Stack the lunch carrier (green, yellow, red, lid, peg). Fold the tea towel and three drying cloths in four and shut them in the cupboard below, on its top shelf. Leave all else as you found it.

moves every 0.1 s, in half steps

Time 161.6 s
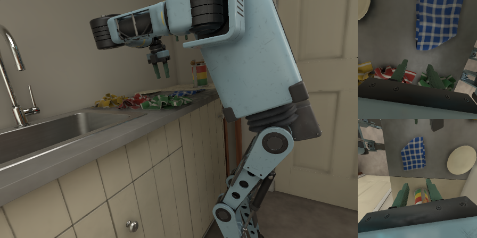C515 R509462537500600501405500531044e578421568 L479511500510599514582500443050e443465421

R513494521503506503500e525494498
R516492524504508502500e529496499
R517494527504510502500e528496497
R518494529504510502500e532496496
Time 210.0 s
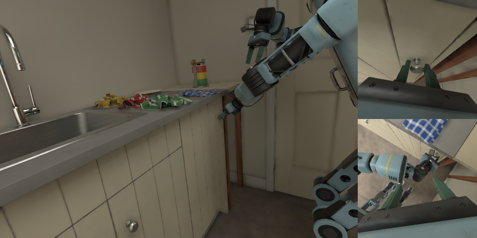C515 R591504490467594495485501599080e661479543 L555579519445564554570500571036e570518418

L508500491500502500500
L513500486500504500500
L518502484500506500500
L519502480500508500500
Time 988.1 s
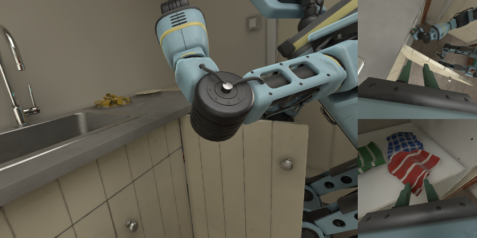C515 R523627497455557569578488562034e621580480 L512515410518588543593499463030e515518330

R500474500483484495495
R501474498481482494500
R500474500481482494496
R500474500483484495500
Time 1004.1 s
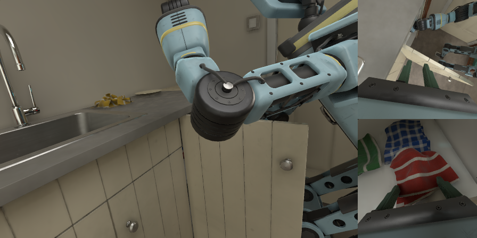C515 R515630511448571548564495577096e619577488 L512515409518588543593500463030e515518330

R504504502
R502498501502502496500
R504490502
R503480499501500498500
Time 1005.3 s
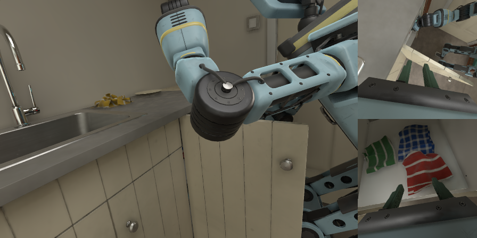C515 R521616502445574538557499582073e627580491 L512515410518588543593499463030e515518330

R521486466501496498497
R518486468501496498500e512506498
R514488471498496499500e510504502
R510492481
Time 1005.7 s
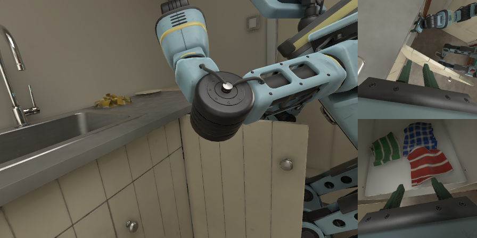C515 R525612496444575536554499584070e630581490 L512515410518588543593499463030e515518330

R505496489
R502498496
R501500498
hold
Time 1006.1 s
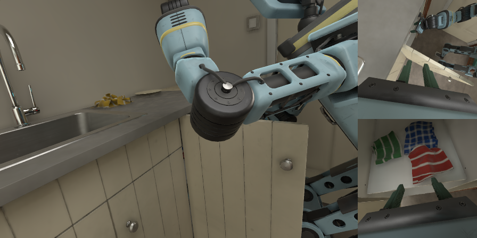C515 R526612494444575536554499584070e631582490 L512515410518588543593499463030e515518330

hold
R500498496500498500500
R503498488
R511496474500498500500
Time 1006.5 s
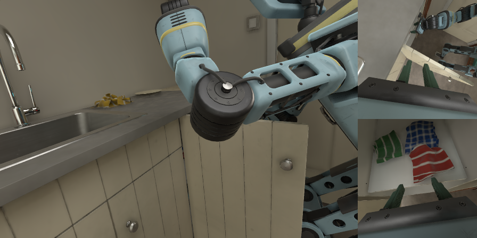C515 R526612493444575536553499585070e631582489 L512515410518588543593499463030e515518330

R517492460500496500500
R519490450500494500500
R521488446500494500500
R524490443500494500500
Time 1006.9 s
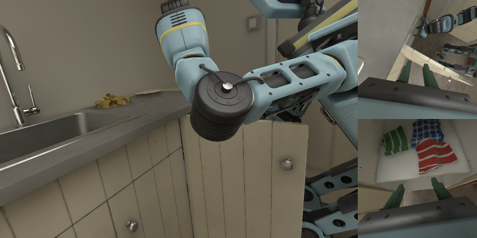C515 R531609481443575533549499587070e634584486 L512515410518588543593499463030e515518330

R530490441500494500500e517508486
R538492442500494500500
R545494441500492500500
R547496440500492500500
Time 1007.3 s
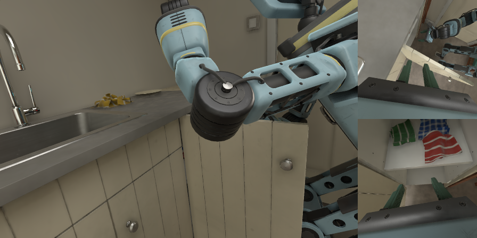C515 R539608468441575530544499590070e639586482 L512515410518588543593499463030e515518330

R550496439500492500500
R548496444500494500500e529510484
R542496453500494500500e524506489
R529498467e517504490
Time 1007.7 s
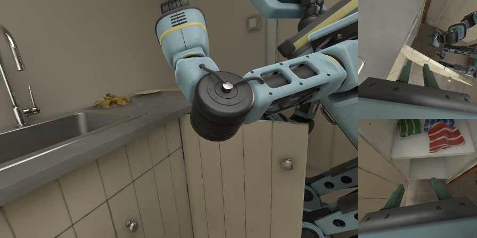C515 R549607457439575527540499592070e646588478 L512515410518588543593499463030e515518330

R517500481
R506500492
hold
hold
hold
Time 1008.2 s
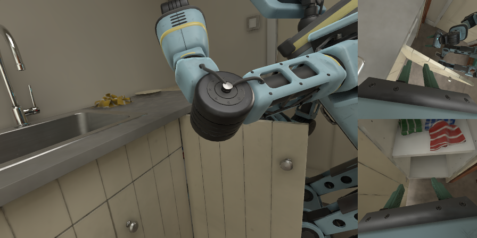C515 R550607455439575527540499592070e647589477 L512515410518588543593499463030e515518330

R500498500 L500496500
R499488502e499488502 L500488500e500494504
R497474501e498474504 L501476498e501484507
R497464501e498462504 L501464498499500502500e501472507
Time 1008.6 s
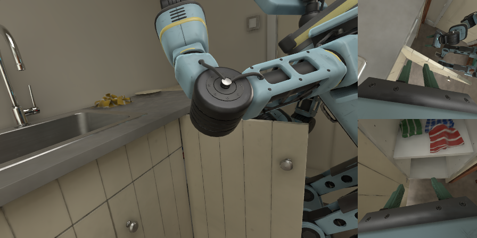C515 R550603455439574527540499592070e647586478 L512511409518588543593500463030e515516331

R500456500e497458501 L500452500e501462509
R500446500e496458498 L500444500e500456511
R500446500e496458498 L500448500e501458509
R500454500e499458502 L500456500502500501500e503460503
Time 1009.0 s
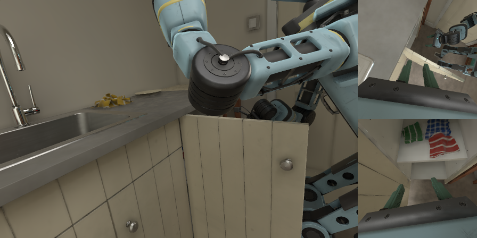C515 R550591455439575527540499592070e646577478 L512499409517589543593500463030e515507333

R499458502e499458502 L500458500e504462502
R499458502e499458502 L500456500e503460503
R500458500502500501500e499458502 L500456500e503458503
R500462500e501458503 L500460500e506460501
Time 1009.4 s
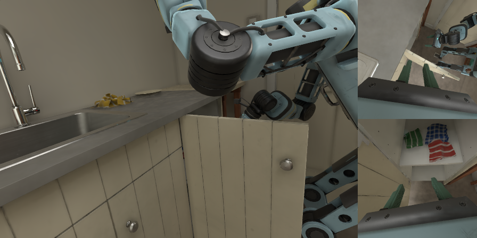C515 R550582456439574528540498592070e646568478 L512490409517588544593501463030e516498334

R500462500e501456503 L500462500e506460501
R498460499e501454503 L500460500e506458501
R498456499e501452503 L502458501e508456501
R500458500e504452502 L500458500e509456499
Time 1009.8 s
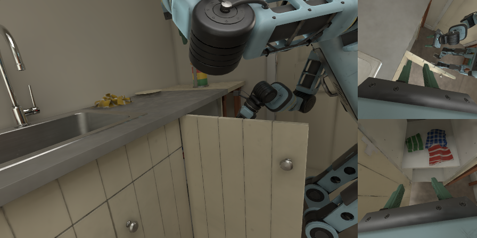C515 R550572456439574528540499592070e646557478 L512481409517588544593501463030e517489334

R502460501e506450502 L500460500e509456499
R502462501e506448502 L500460500e511456500
R503468499e507448503 L500466500e514460497
R503480497498498499500e510450502 L497480501e516466494
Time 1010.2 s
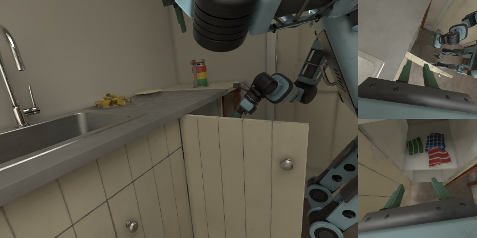C515 R550565455439574527540499592070e647546479 L512473409517588544593501463030e520480334

R503494497499500497500e508470501 L497496501498500499500e512484498
R503504497499500497500e503492499 L497504501
L500506500
L501496498500500500500
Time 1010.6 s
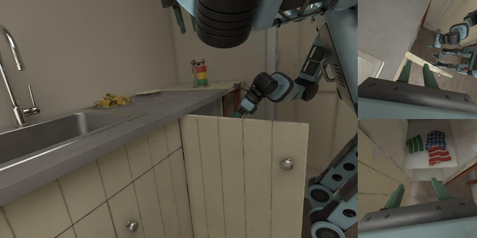C515 R551565455440575527539499592070e648543479 L512474410518589543593500462030e521478334

hold
hold
hold
R497496501500498500500
R495494502501494498500
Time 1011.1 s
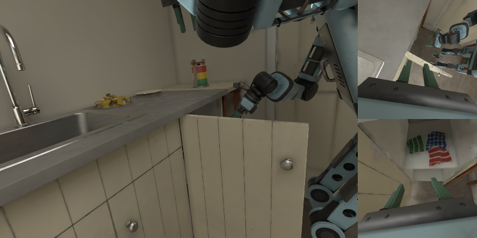C515 R550565455440575526539499592070e648542479 L512473409518589543593500462030e521478334

R490490502501490498500e487490521
R488486502503486497500e481486529
R486484503504482495500e477482534
R485482504505478493500e475478539
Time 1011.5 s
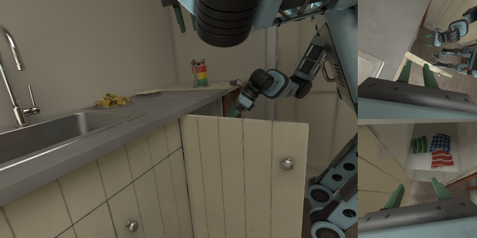C515 R548562456439576521527495596070e644540484 L512473409518589543593500462030e521478334

R484476506505474493500e470472546
R484472506506470492500e467466551
R487470510508468491500e465460557
R490466513509466489500e464452559
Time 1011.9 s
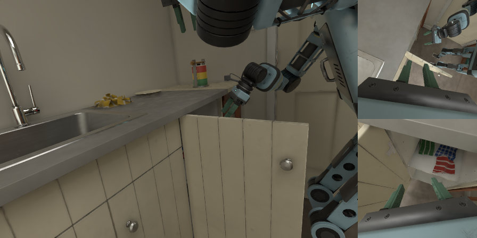C515 R545556457440579513507490599070e637532495 L512473409518589543593500462030e521478334

R493464517510464487500e465446561
R497460518511462485500e465438561
R502458520511462485500e469432563
R507452525511462485500e471424562
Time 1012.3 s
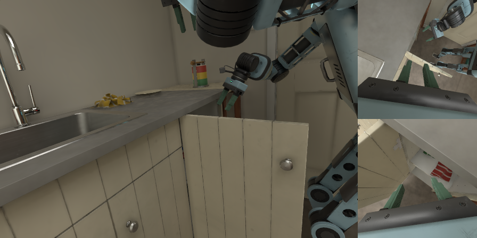C515 R544547461447585502474481595070e630519509 L512473409518589543593500463030e521478334

R514450528512462483500e477418560
R519448528510464482500e481414555
R524444530508464482500e486410553
R529442530508466482500e493410547
